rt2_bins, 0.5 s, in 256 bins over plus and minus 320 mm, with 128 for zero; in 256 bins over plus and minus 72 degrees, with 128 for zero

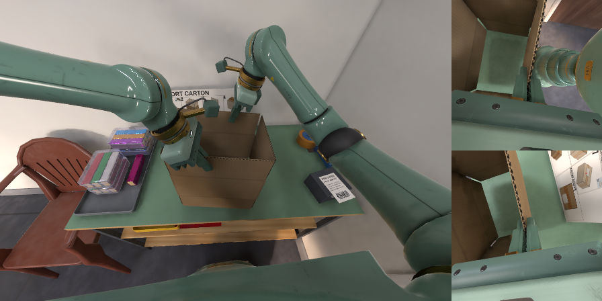R 525 -79 319, 5 33 -94, 99 -16 0, 3. L 348 10 318, -6 -41 -91, -99 16 -1, 3. Base. Head -7 50. Camera 129 -9 631, 64 -8 -77, -12 -99 0

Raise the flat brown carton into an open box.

0 127 124 122 128 128 128 176 127 125 121 131 127 128 184 128 128 128 128 128
